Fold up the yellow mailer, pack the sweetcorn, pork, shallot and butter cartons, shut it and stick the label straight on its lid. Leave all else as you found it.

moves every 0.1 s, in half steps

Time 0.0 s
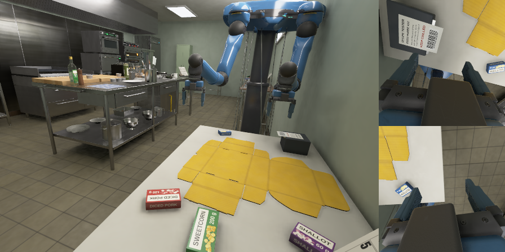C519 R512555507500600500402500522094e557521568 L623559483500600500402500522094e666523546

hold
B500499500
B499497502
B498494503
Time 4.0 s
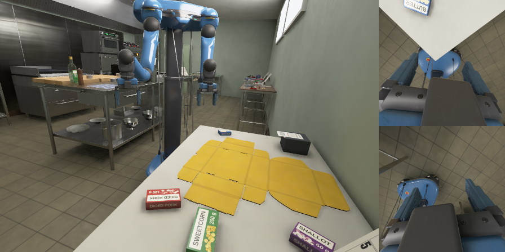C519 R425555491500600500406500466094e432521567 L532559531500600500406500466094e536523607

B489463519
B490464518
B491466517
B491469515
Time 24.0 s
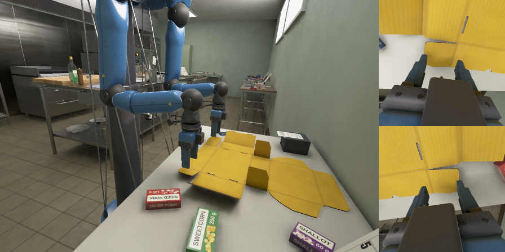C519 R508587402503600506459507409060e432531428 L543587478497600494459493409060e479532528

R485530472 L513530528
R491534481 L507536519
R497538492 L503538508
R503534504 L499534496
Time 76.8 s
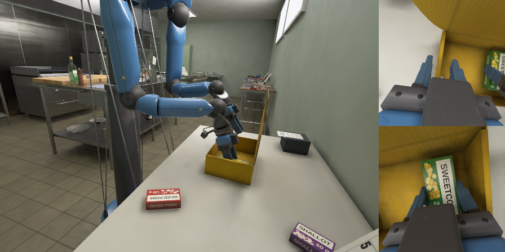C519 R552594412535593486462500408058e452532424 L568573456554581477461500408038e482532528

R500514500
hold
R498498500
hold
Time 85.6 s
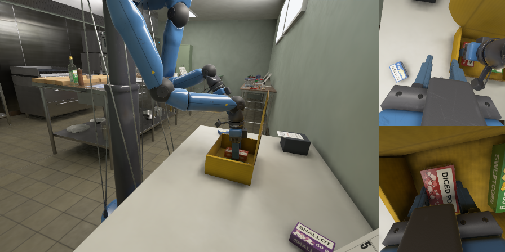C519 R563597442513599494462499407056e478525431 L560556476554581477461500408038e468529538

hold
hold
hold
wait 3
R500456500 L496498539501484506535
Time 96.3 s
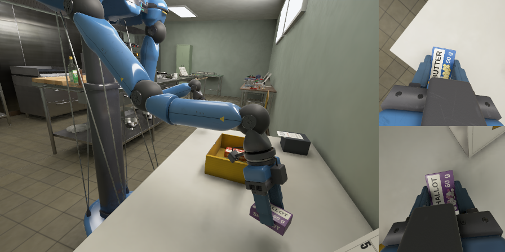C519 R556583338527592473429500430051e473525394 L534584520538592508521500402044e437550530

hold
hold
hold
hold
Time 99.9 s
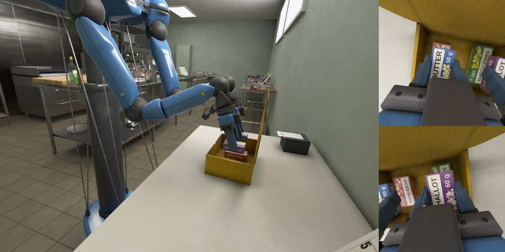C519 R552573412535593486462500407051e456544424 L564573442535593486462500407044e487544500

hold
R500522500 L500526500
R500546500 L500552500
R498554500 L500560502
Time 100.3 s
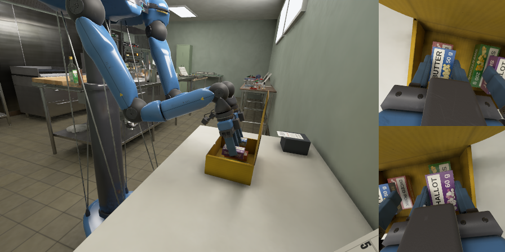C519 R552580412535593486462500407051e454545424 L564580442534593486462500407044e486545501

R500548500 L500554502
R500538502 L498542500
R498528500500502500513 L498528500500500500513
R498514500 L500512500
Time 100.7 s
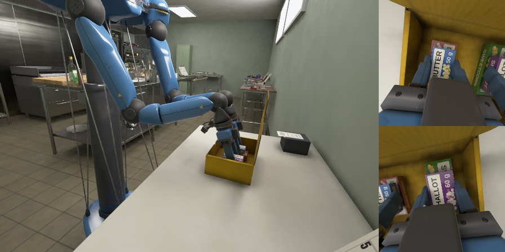C519 R552588412534593486462500408051e453545425 L564589442534593486462500407045e485545502

L500502500
hold
hold
hold
R500456500500498500500 L500454500500502498500
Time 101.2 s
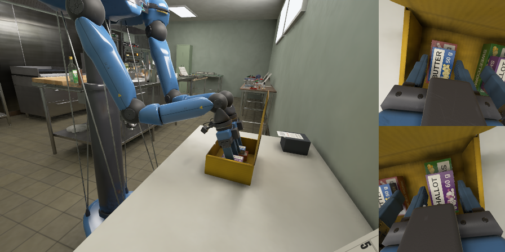C519 R552588412535593486462500408064e452546425 L564589442535593486462500407057e485545502

R501414496499494496474 L503410504497506494481
R504400487500480486500 L514400512491520485500
R507402479498466478500 L524410520487536474500
R508404472497458470500 L531420525484544464500
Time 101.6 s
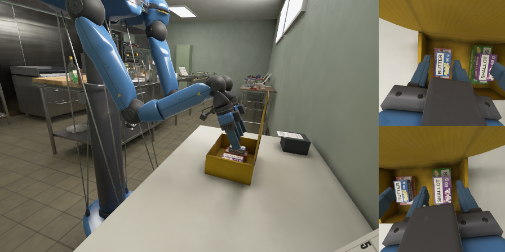C519 R553567410545589491476503403052e453545423 L567569444542587475448500414040e484546505

R509408468496452466500 L533428527481548461500
R511408468496448464500 L531430525481550461500
R511410470496448464500 L529432526481548461500
R511412468498450466500 L529432526481548459500
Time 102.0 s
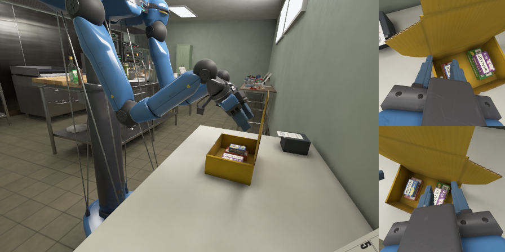C519 R555547403567573511515501401038e450546416 L574553450550567446422509438038e480549514

R510420464499448468500 L529432528481550461500
R510448454504444475500 L529432528482550463500
R513474443508442485500 L529436526483550468500
R512492437511444490500 L531454517490548489500
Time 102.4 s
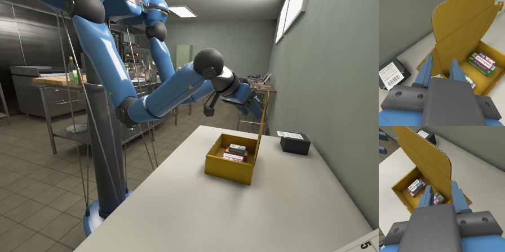C519 R557534393569559542554497416038e457540402 L580538456540545420409527469038e487548519

R512504437511446494500 L536472508498546514500
R507504456508462497500 L539486504507542531500
R501500484 L539498502515538542500
L525500502514526534500
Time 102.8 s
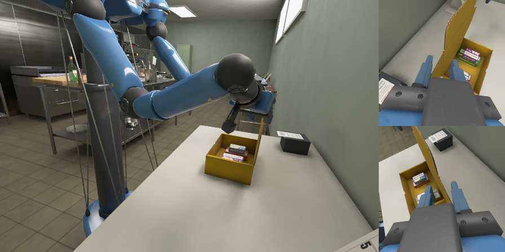C519 R559535383556554563575500434038e465530391 L588535457502552415400507501038e513534518

L507498505507510515500
hold
R498498500
L500500498
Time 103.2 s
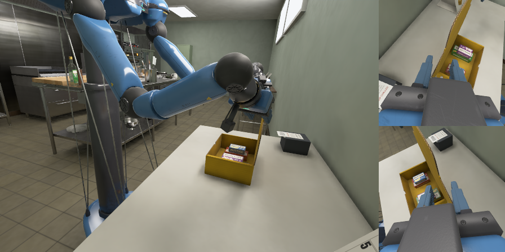C519 R559535384556554563575500434038e465530391 L589535458495554416400500506038e518530517

hold
hold
R502500500 L500500500
hold
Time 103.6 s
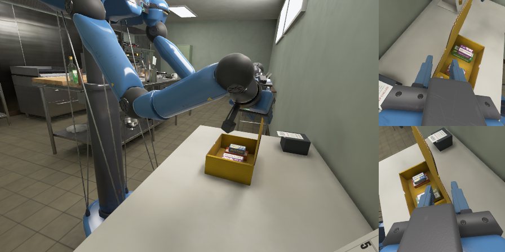C519 R559535383556554563575500434038e465530391 L590535457495555416400500506038e518530517

hold
L500500498
hold
R500508500500496502500 L502506498500504500500
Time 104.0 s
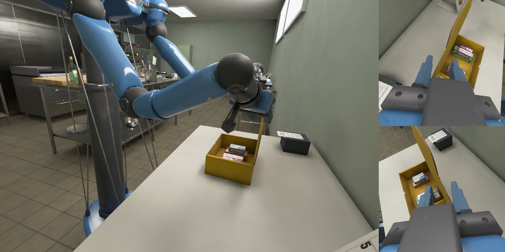C519 R559535383556554563575500434038e465530391 L590535457495555416400500506038e518530517

R504536499501480504500 L505534495501520504500
R508562501503468504494 L507564491501532504494
R511576504502474502500 L504576489500526502500
R507572507500484502462 L498572490502516502462
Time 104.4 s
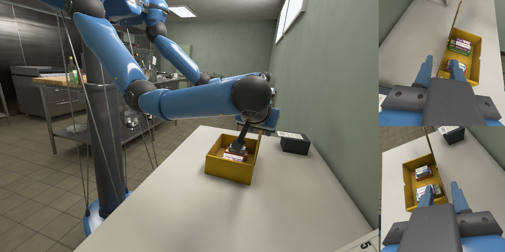C519 R561547384543554572585502448038e471524388 L591547455479554419403498524038e524523516

R501540506 L495542495
R497508505 L496508499500502498500
hold
hold
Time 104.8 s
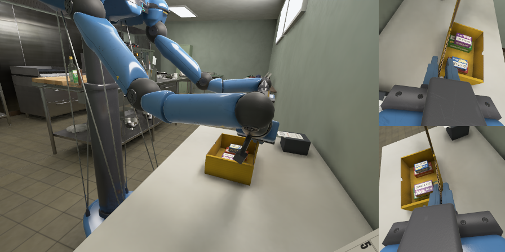C519 R561553385540555574587503451007e472523387 L590553454476555420404498527019e525522515

hold
hold
R500498500
hold
hold
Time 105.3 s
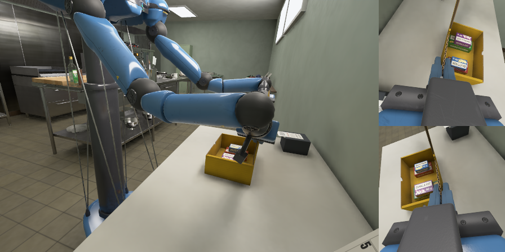C519 R561553385540555574587503451007e472523387 L590553454476555420404498527006e525522515

hold
hold
L498498502
R498496500
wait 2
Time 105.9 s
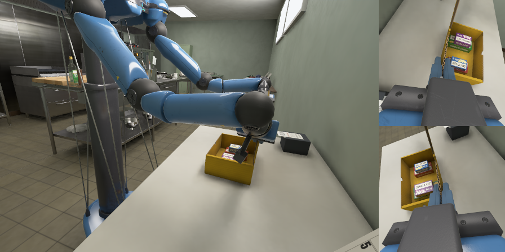C519 R561552385540555573587503451007e472523388 L590553454476554420404498527006e525522515

R498498500500502498500 L498498502500496500500
R490498504499514496500 L490498504500486498500
R483498509497528496500 L483498507499472496500
R480498514497544496500 L477498506499454496500
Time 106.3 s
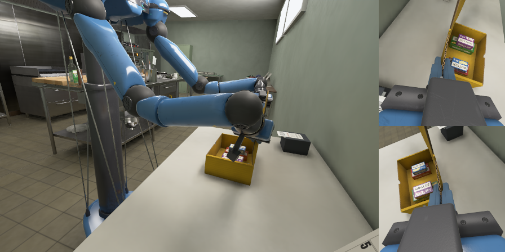C519 R559553385549555568581501441007e466530392 L588553455486555417401499516006e518529516

R482498515500558498500 L476498504500440498500
R485498517500566500500 L478500500500434500500
R489498518500568500500 L481500495500434500500
R493498517500568500500 L482500491500432500500
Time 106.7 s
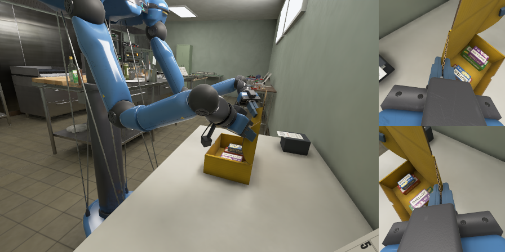C519 R556552389575555537544500410007e447545407 L584552455526555421405500468006e494545518

R497498519500566500500 L482500489500432500500
R499498520500566500500 L484500487500434500500
R501498520500566500500 L486502486500434500500
R501500520500564498500 L487502486500436498500
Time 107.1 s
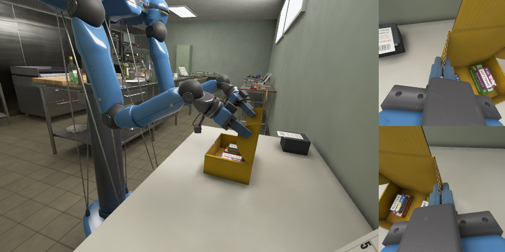C519 R555552393583555495494501400007e436550420 L580552453562555445434500425006e477550517

R501500518497560494500 L487502486497442496500
R501500516497550492500 L488504488497450494500
R498502514498538490500 L488504492496462490500
R490504512495522483500 L484508499491478483500
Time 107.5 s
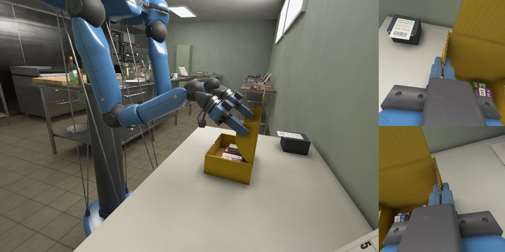C519 R555553396578550463457500410007e434551425 L577552451582550471467500406006e472551515

R478510512490508475500 L477512508488492476500
R467514512486500468500 L468518515486500466500
R464518512484496462500 L466522518485502462500
R469520511486496466500 L472522513486504466500
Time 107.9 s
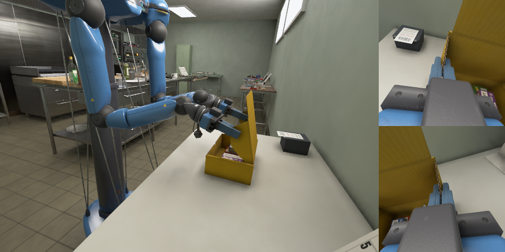C519 R548556399587525457455502411007e419553426 L571555453592525470469498405007e460553524

R479518510489498473500 L477522510489504473500
R483518507490498477500 L481522509490502477500
R483518507490498479500 L483522509490502479500
R483518507493498481500 L485522509493502481500
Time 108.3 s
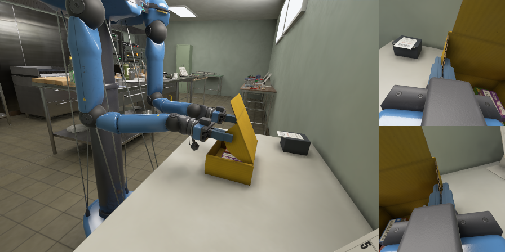C519 R544559400590504458457502410007e411553427 L567559455594504466466498406006e454553530

R485518505493498483500 L485522509493502483500
R487518504493498485500 L487522506493502485500
R490514504494500487500 L490518504496500487500
R494510503496500490500 L494514503497500492500
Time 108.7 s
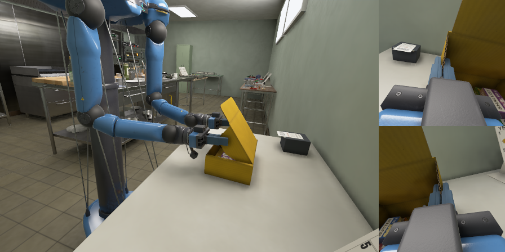C519 R541563402591489459459502409007e410553427 L564563456593489465465498406006e453553531

hold
L500506500500500500500
hold
hold
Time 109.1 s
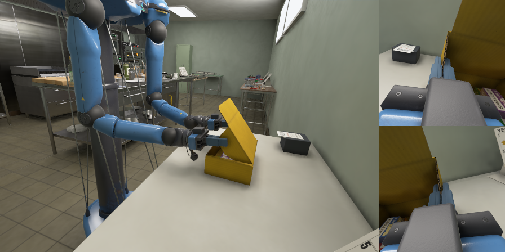C519 R541563402590487459459502409007e410553427 L564563456593487465464498407006e453553530

R502500500500500502520
hold
hold
hold
hold
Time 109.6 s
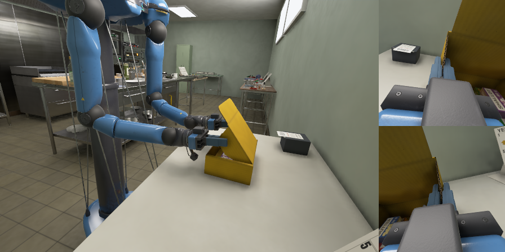C519 R541563402590487459459502409016e410553427 L564563456593487465464498407006e453553530

hold
R492502501
R460506515500498500500
R430504530502498498526
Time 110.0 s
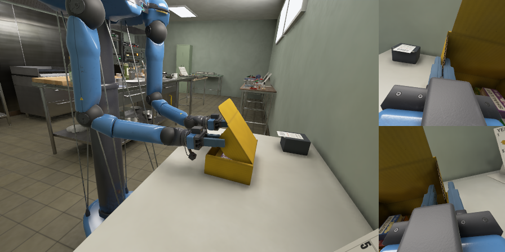C519 R538564403591488460460502408027e406552426 L564563456593487465464498407006e453553531

R426476531507496493500
R441442524512496486500
R460418513519496479500
R478404504524498474500
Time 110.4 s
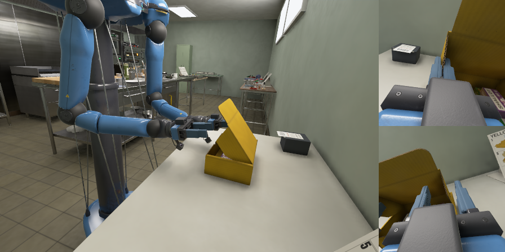C519 R524553409590483461463514408053e393550424 L564563456593487465464498407006e453553530

R491400495528502473500
R502402488532504472500
R521406482536508474500
R539416481539512479500
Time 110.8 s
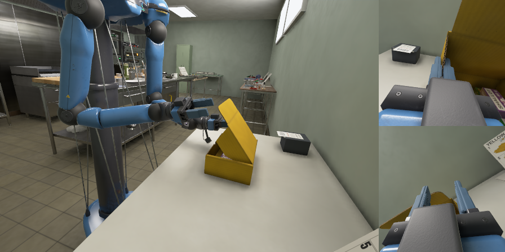C519 R525531406584475452466544417053e396551424 L564563456593487465464498407006e453553530

R560434492539514489500
R576452505536514500500
R585470522534512510500
R585488536534508519500
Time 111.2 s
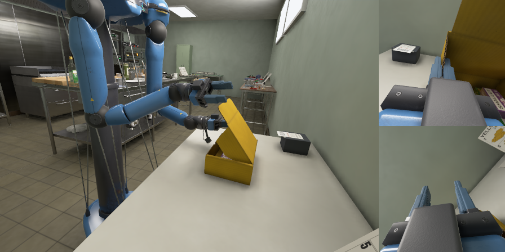C519 R540520407578490439459565437053e421553427 L564563456593487465464498407006e453553530

R579506548542504521500
R570520555551504524500
R554526556555504523500
R542528556558504521500
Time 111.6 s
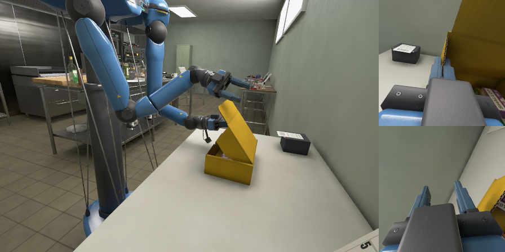C519 R556523419575526439445575464053e445548435 L564563456593487465464498407006e453553530

R532528556560504518500
R524524557560506518500
R516518558560508518500
R508512561558508521500
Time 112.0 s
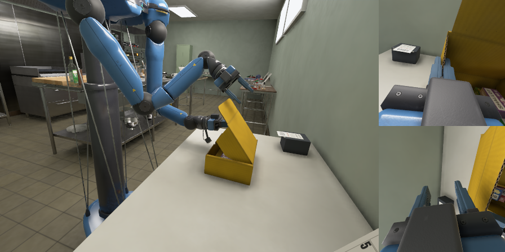C519 R561529432566561455433574503053e461540440 L564563456593487465464498407006e453553530

R503506564559508523500
R500500561552510522500
R498498537533506515500
hold
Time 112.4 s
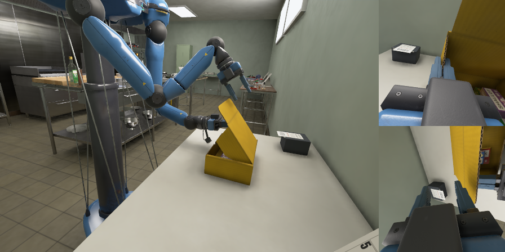C519 R561529444554581476425559530053e471533441 L564563456593487465464498407006e453553530

R500500500
hold
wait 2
R502502500
hold
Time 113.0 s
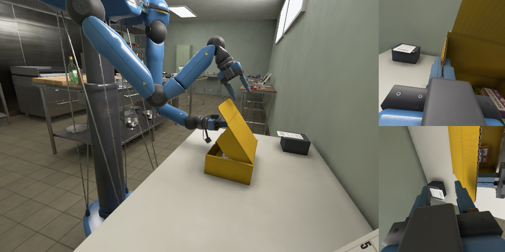C519 R561529444553582478424557531053e472533441 L564563456593487465464498407006e453553530

hold
hold
R483516507
R466532514
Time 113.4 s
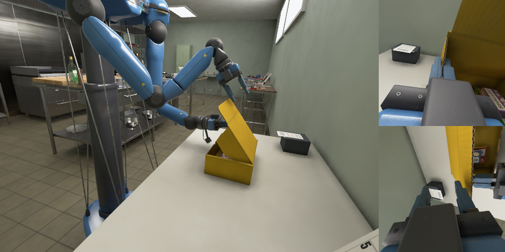C519 R559532446553582478424557531053e470534441 L564563456593487465464498407006e453553530

R466532514
R473528511
R477532510
R481536507
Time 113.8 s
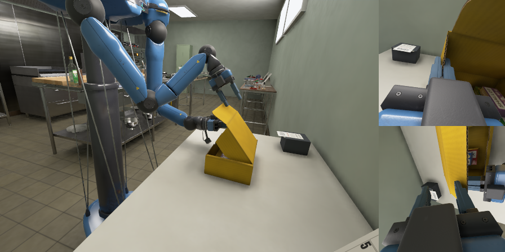C519 R553538448554582478425558531052e463539441 L563564456593486465464498407006e453553531

R487542506
R492544503
R500544500
R506542497
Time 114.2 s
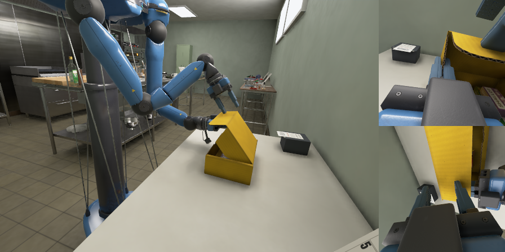C519 R552546448553582478425558531052e458542440 L563564456593487465464498407006e453553531

R510534496
R510526496
R508518497
R502508500
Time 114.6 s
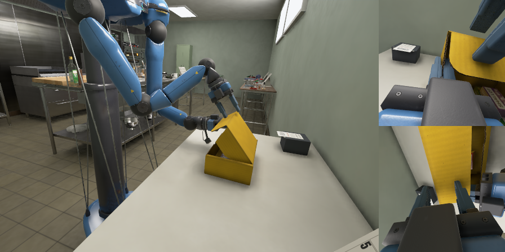C519 R554550448553582478424558531052e457542439 L564564456593487465464498407006e453553531

R496494503
R490484504 L504498499500500502520
hold
R498498500
